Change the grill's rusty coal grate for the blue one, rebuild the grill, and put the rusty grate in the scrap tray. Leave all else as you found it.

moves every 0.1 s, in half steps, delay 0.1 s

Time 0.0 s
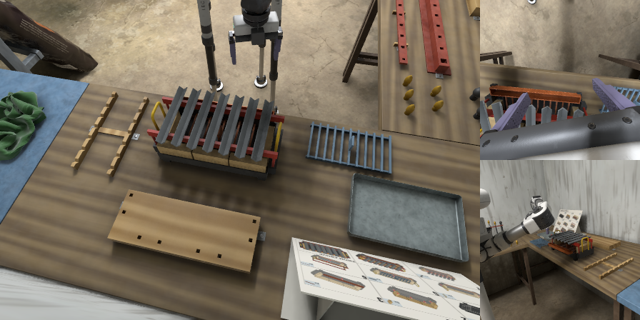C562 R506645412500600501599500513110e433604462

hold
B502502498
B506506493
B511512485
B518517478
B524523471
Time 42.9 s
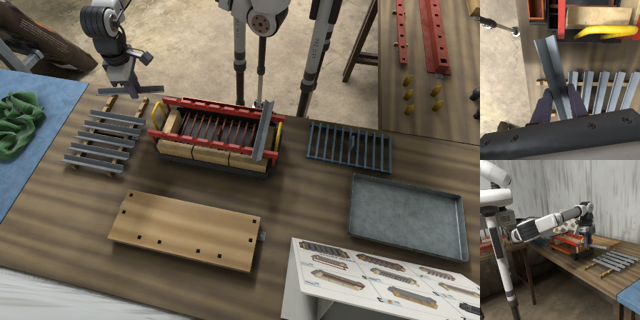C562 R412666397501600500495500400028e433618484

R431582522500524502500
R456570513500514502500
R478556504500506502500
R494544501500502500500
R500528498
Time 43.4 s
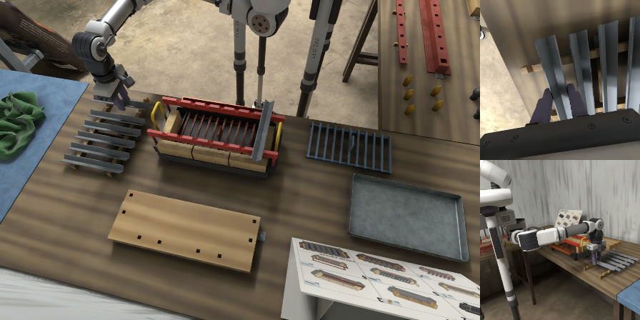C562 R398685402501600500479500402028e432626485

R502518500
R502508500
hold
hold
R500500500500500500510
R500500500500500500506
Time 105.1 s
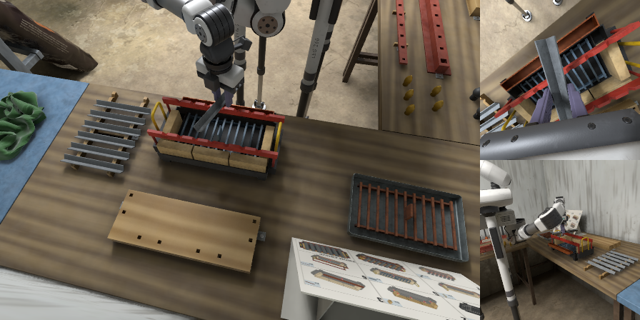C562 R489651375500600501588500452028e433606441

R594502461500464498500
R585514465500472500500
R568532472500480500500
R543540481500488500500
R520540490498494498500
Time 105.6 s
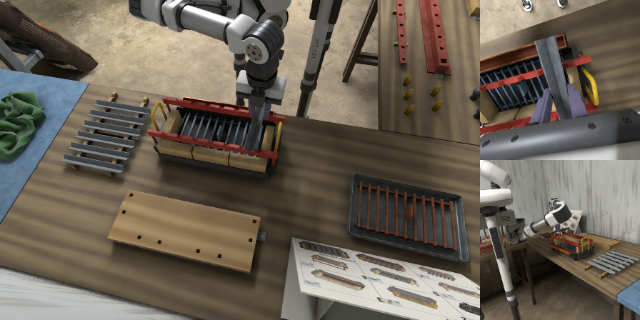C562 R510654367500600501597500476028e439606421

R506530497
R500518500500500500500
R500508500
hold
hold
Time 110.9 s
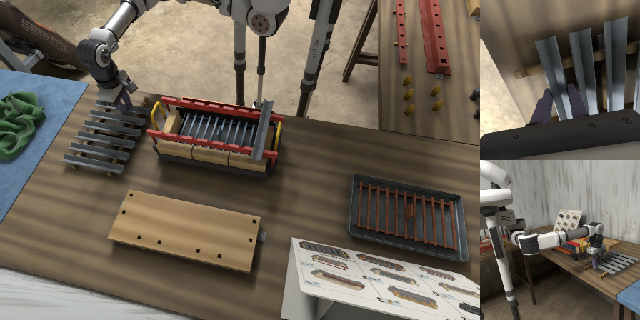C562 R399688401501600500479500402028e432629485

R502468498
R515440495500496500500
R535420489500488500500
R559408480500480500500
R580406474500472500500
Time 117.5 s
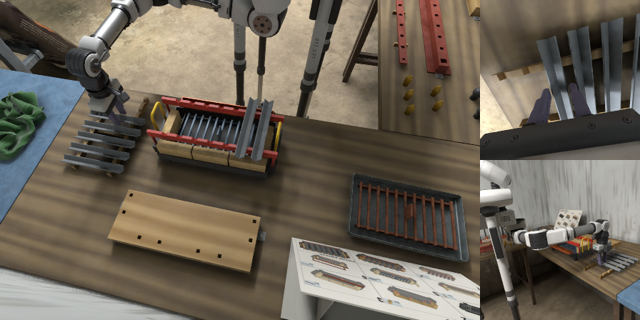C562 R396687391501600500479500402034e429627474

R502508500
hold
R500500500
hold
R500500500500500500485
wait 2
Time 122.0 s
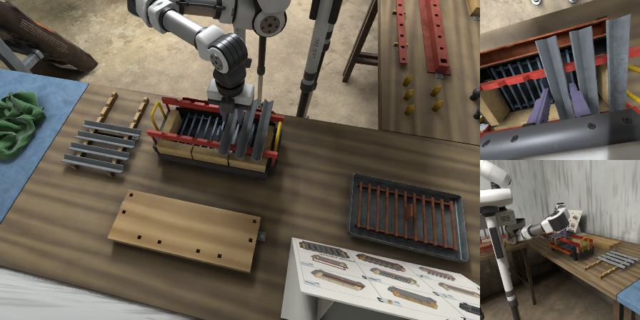C562 R490662371500600500598500479034e431613438

R502480500
R492464502500504500500
R476450503500510500500
R452456505500520498500
R426476506500530500500e496490554
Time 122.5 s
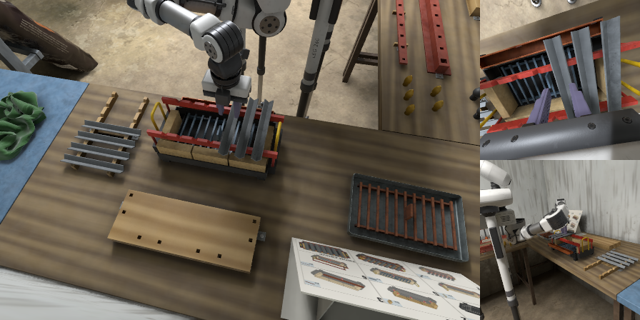C562 R485653371500600500596500471034e431610442

R406492508500540500500e494496564
R398498510500548500500e496500564
R394500511500552500500
R392500511500552500500
R392498511500552500500
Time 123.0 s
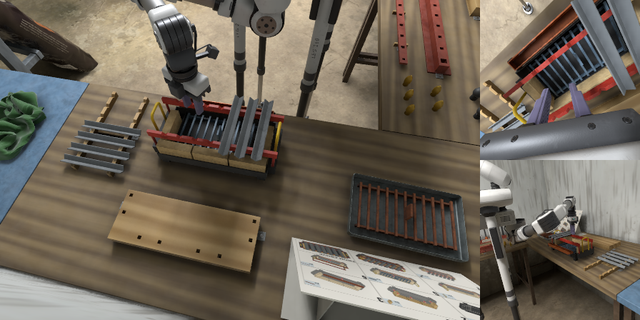C562 R458652374501600500575499434034e431610458

R392500511500552500500
R392500511500552502500
R394502511500554502500
R394512509500552500500
R392530509500552500500
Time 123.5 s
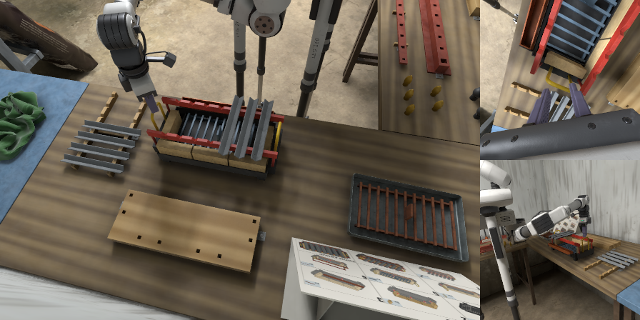C562 R429653376501600500535500406034e431611465

R392554511500552502500e496516509
R394576511500552502500
R398586508498548502500
R403590507498542502500
R422582507500534502500
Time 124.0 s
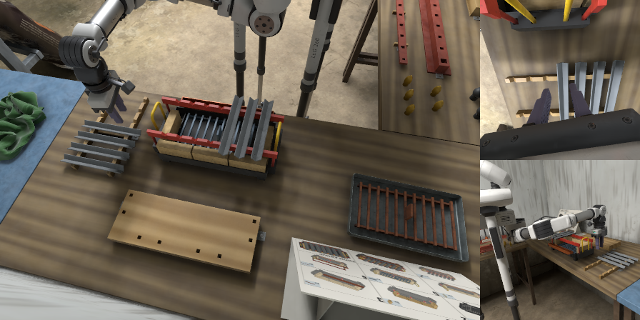C562 R401672379501600500490500401034e429619465

R448572504500522500500
R471560500498510500500
R489548498498504502500
R500534498
R502520500
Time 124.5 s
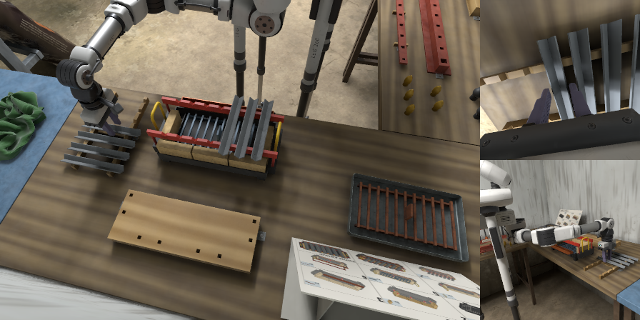C562 R394686380501600500479500402034e427626464

R500512500
hold
hold
hold
R500500500500500500485
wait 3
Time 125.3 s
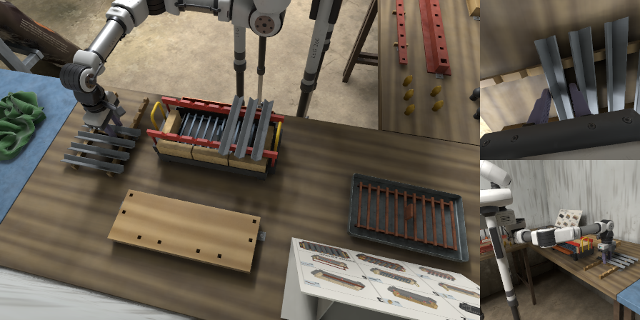C562 R394689380500600500479500402033e427627464

hold
hold
R500490500
R502476500
R502448500
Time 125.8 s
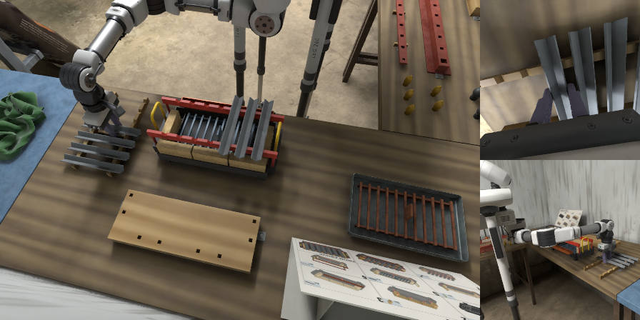C562 R394686380501600500479500402028e427626464

R502414500500498500500
R514388499500490500500
R536378497500478500500
R566388495500462500500
R596408491502446500500
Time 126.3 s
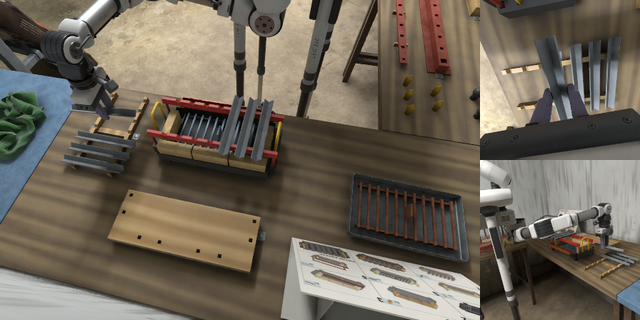C562 R402659379501600499495499400028e430613464

R620438491502436500500
R634468488500432500500
R640490489500430500500
R642500488500430498500
R642502486502430498500
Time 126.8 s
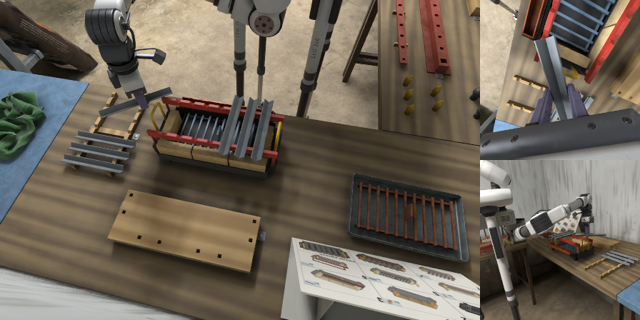C562 R436650376500600500554500416028e431609465

R642502486500430500500
R640502487500430500500
R636502488500432498500e499500441
R618512489500438498500e499506441
R590530492500448498500e498514449
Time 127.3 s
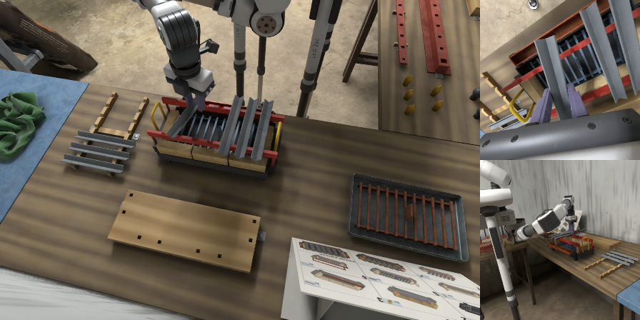C562 R472651373500600500593500463028e430610452

R560542494500464498500
R530544496500482500500
R510536498500494500500
R502524500
R500514500
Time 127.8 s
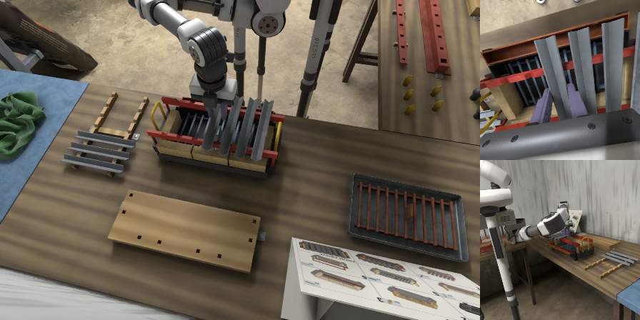C562 R480661373500600500598500479028e429615446

hold
hold
hold
R500500500500500500510
R500500500500500500506
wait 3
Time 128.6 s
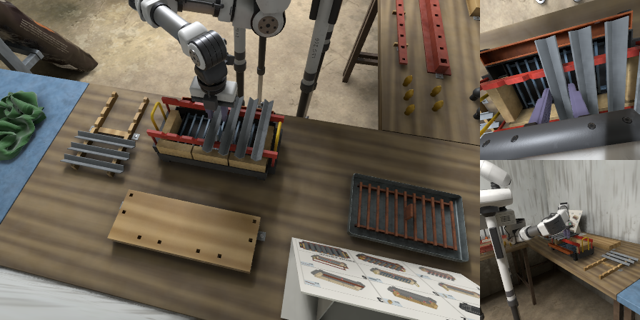C562 R480662373500600500598500479034e429615446

hold
R500492500
R500480500
R492466500500504500500
R476454501500512500500
R451458499500524500500
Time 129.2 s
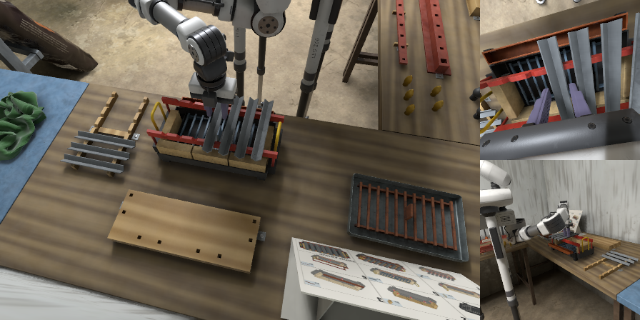C562 R478656373500600500597500477034e430612448

R426476498500536500500
R407492496500546500500
R397498496500552500500
R393500497500556500500
R391500495500556500500e503492526
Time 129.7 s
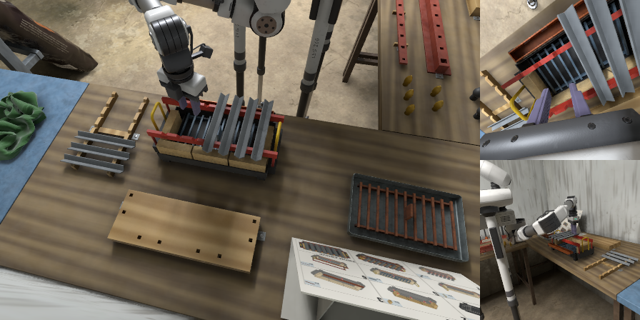C562 R456652372501600500581499442034e430611457

R391500495500556500500e503490518
R393502497500556500500
R393514497500556502500
R393532495500556502500
R393554495500556500500
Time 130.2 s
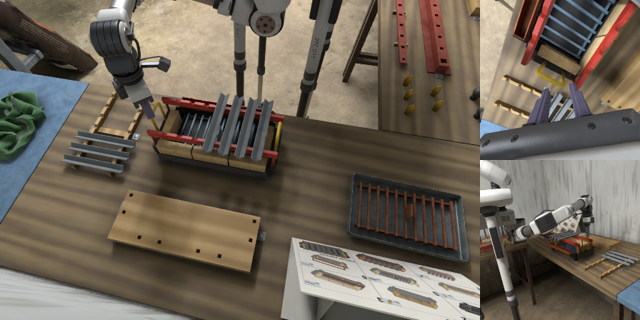C562 R427654371501600500541500409034e430611459

R393576495500556500500
R393590495498556502500
R397592494498552502500
R411582495500544502500
R434572497500532502500
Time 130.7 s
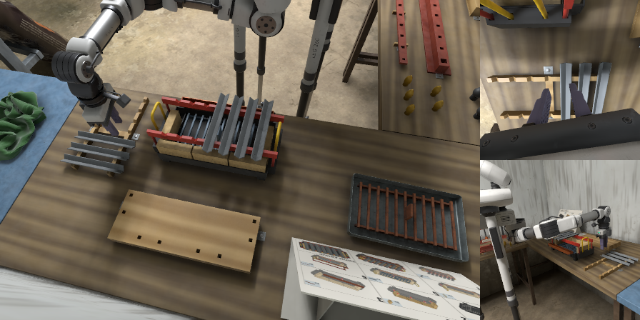C562 R399675370502600500492500400034e427622454

R460560496498520502500
R481548498
R495534497500502500500
R500522498
R502512498
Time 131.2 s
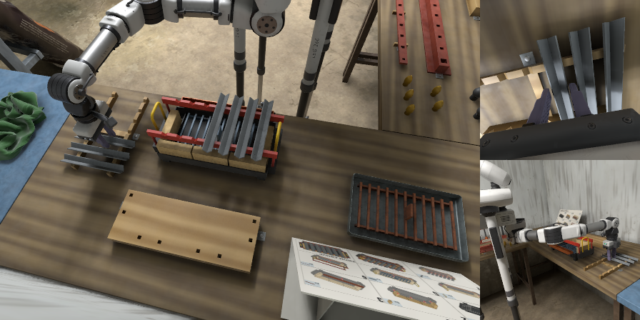C562 R391687369501600500479500402034e427627452

hold
hold
hold
R500500500500500500485
hold
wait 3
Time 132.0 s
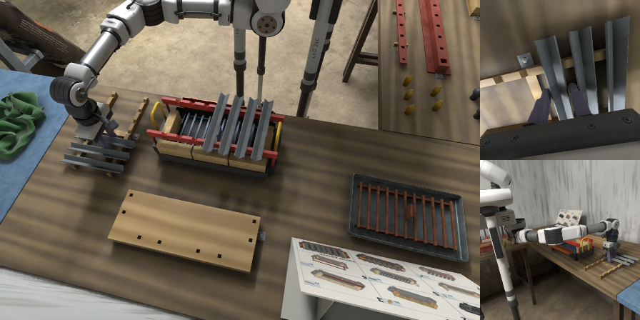C562 R391689369501600500479500402030e427628452

hold
R500492500
R500478500
R502450500
R506420501500496500500
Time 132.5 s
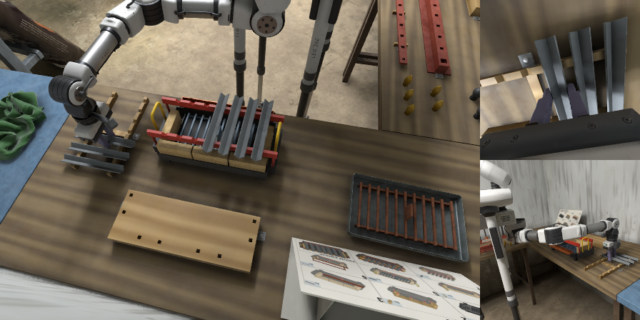C562 R392686369501600500479500402028e427625452

R521396502500486500500
R544382504500470500500
R571388507500454500500
R595406508500442500500
R614434508500434500500
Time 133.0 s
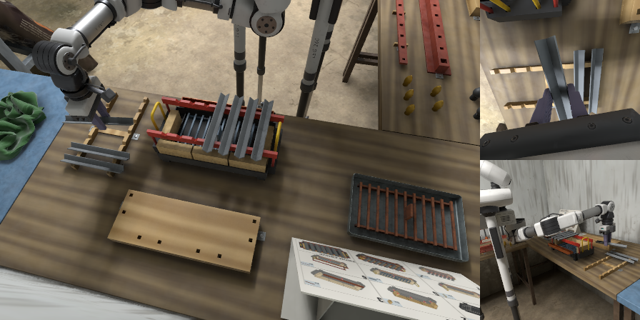C562 R403658370501600500505500400028e430612456

R624464510502432500500
R631486511502432500500
R630496509500430498500
R630500509500430498500
R628502509502432498500
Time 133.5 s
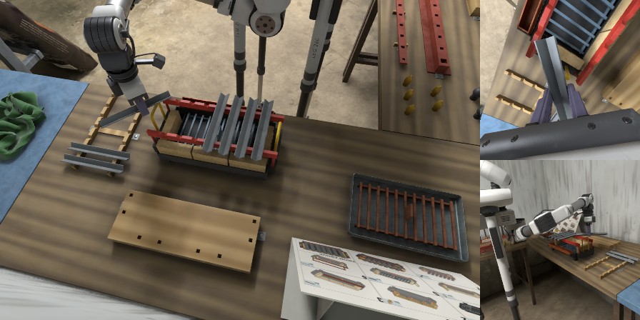C562 R436651372500600500563500422028e430610461

R624504508502432498500
R616504508500432498500e497506476
R595514508500442500500
R570530505500454500500
R543542502500470498500
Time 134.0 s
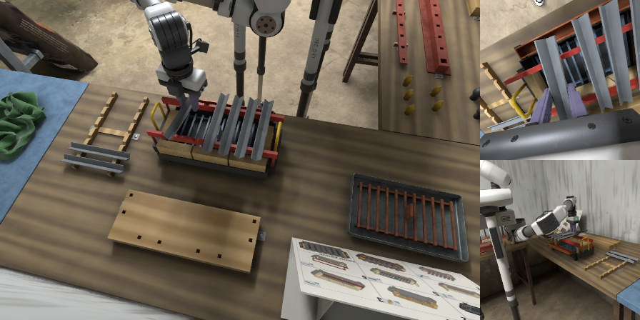C562 R465653375500600500595500470028e429613455

R518544500500486498500
R506534499
R500522500
R500512500
hold
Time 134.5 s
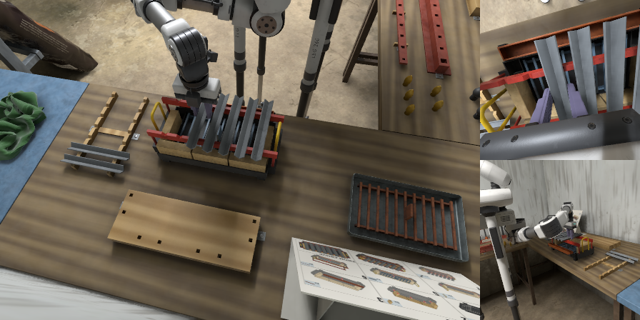C562 R469662375501600500598499479028e428618454

hold
hold
R500500500500500500510
R500500500500500500506
hold
hold
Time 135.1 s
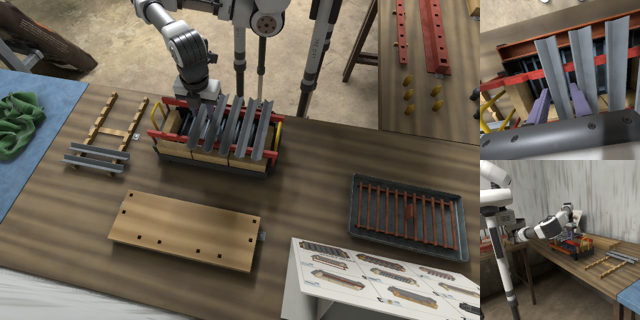C562 R469662375501600500598499479038e428618454

R500492500
R500480500
R494464499500504500500
R479450496500510500500
R458454492500522500500
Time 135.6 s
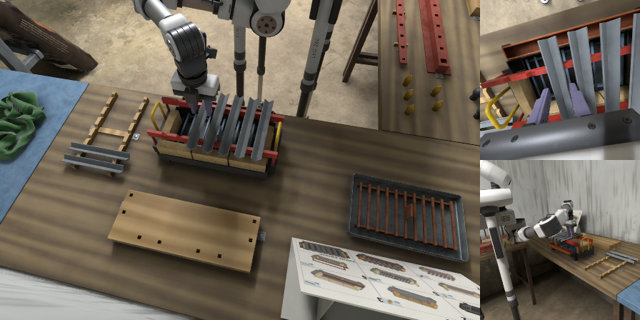C562 R467655374501600500597499476034e429614454

R434474486500534500500
R415490482500546500500
R406498480500554500500
R404500480500556500500
R402500480500556502500
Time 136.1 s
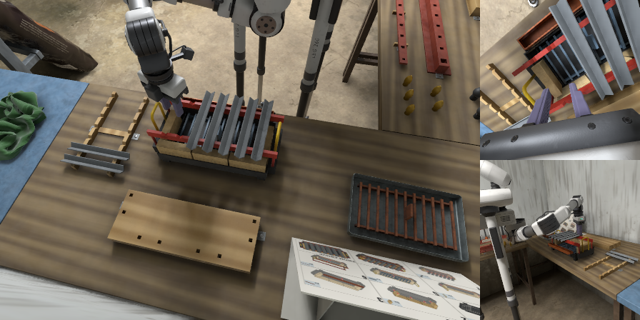C562 R445652370501600500579499438034e430612457

R402502480500556502500
R404504480500556500500
R404516480498558500500e501496485
R402536480498558502500
R402558478500556502500
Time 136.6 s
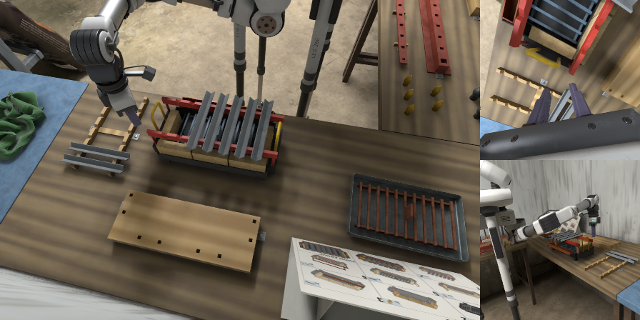C562 R422654365501600500541499409034e430611454

R402576478500556502500
R404586478498556502500
R406586480498554500500
R419580481500544500500
R438572486500532502500
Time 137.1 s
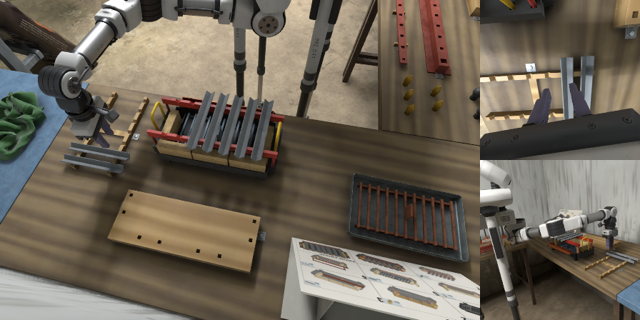C562 R394676360502600500488501401034e428622443

R461560489498520502500
R482548493
R495534497500502500500
R500520498
R500512500
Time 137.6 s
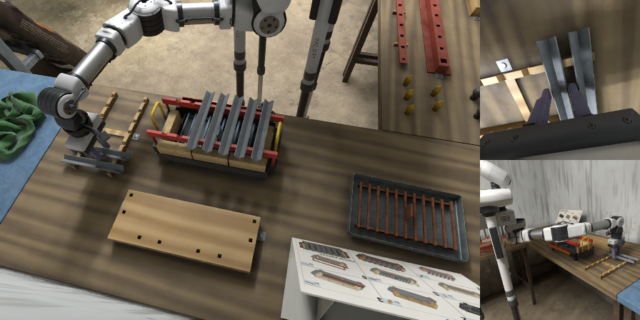C562 R389688358501600500479500402034e428628440

hold
hold
hold
R502500500500500502485
hold
R500500500500500500500
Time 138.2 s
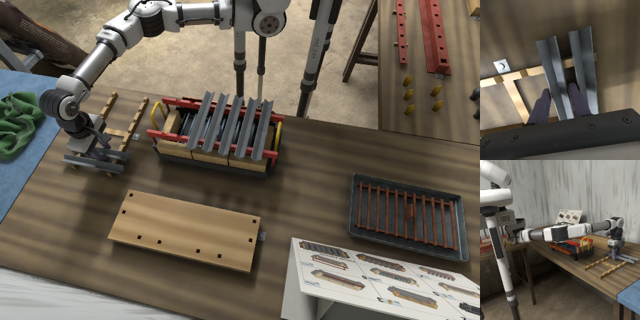C562 R389689358501600500479500402034e428628440

hold
hold
hold
R500492500
R500480500
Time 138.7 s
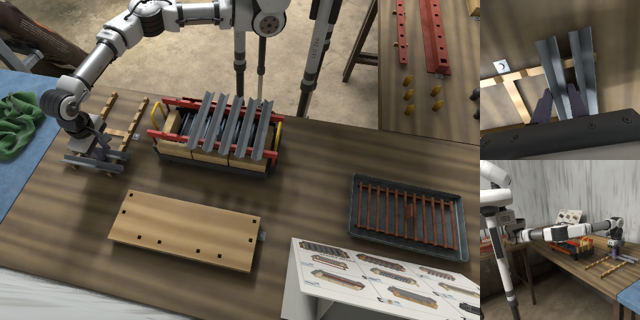C562 R389688359501600500479500402028e428628440

R504454501500496500500
R511426504500492500500
R526400507500480500500
R547388513500462500500
R571390519500448500500
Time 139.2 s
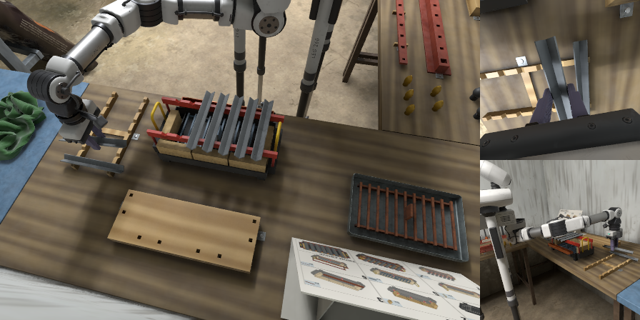C562 R395668360500600500495500400028e429618443

R591402525500440500500
R603426529500436500500
R610454531502434498500
R612478533502434498500
R614494531502434498500
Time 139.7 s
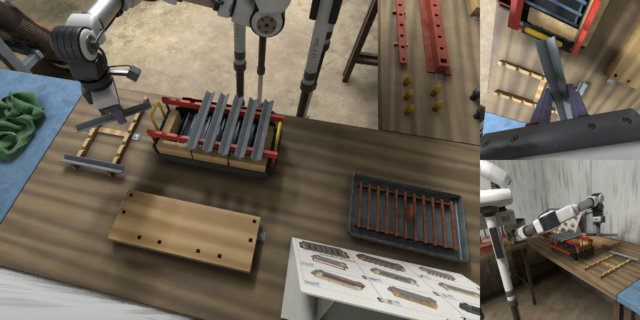C562 R422651367500600500550500414028e431609455

R614500531502434500500
R614502531502434500500
R608502530500436498500
R597506526500436498500
R578518521502444498500
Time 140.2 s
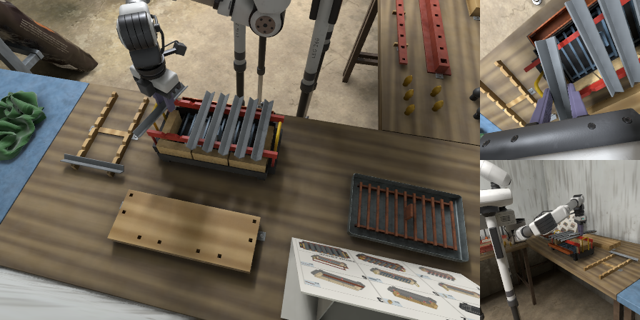C562 R450651375500600500590500457028e430612461

R556534515502456498500
R534542508500472498500
R515540503
R504532501500496500500
R500520500
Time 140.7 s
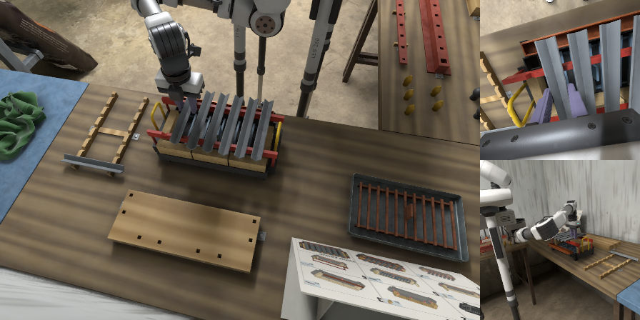C562 R459660378501600501598500479028e428618461

R500510498
R500504500
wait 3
R500500500500500500510
R500500500500500500506
hold
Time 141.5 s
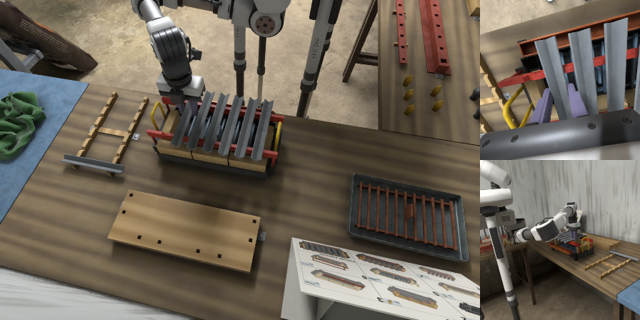C562 R459662378500600500598500479028e428619461

hold
hold
hold
R500492500
R500478500
R493464495500506500500
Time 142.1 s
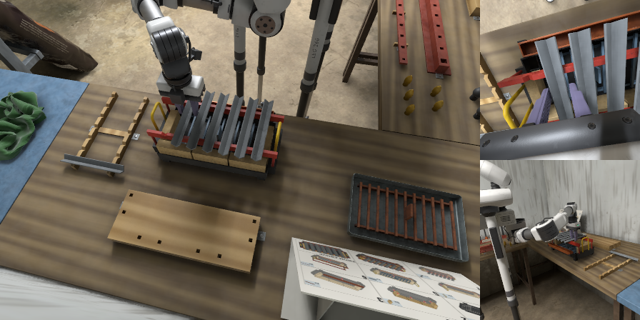C562 R459661378500600501598500479034e428618461

R478452490500514500500
R456456482500528500500
R431476471500542500500e507474493
R411492464500554500500
R402498460500560500500
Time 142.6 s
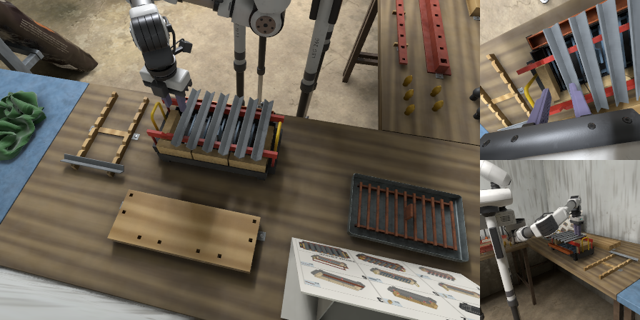C562 R447652373501600501590500456034e430612458

R402500458500564502500
R402502458498564502500
R401512460498564502500
R401528460498564500500
R400552458500564500500
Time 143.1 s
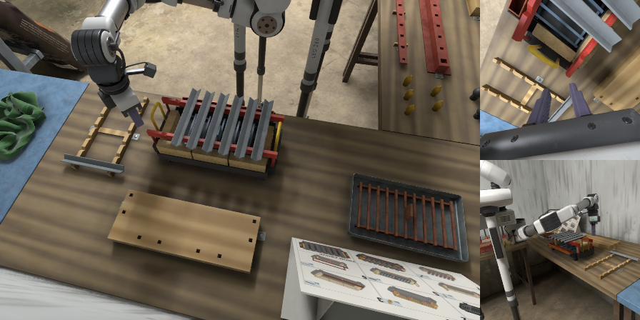C562 R421653362501600501550500414034e430611448

R400576457500564502500
R400590458500562502500
R402594458498560502500
R413588464498554502500
R433578472498542502500
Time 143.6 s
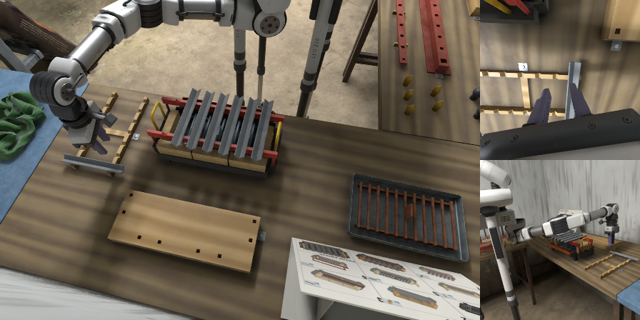C562 R394674351501600501495501400034e430623432

R458564482498526502500
R480552490500512502500
R493538495
R500526498
R500512500
